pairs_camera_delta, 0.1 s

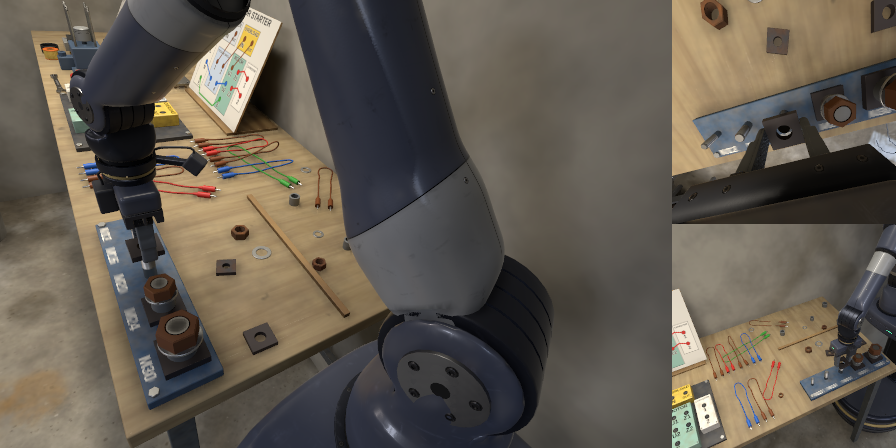R -294 29 562, -15 79 60, 56 56 -60, 45. Base. Camera 483, 15 -79 -59

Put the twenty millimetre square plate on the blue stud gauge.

position x=-1 y=+2 z=+2 grip=-10 | base forward=+0 left=+0 turn_left=+0.0
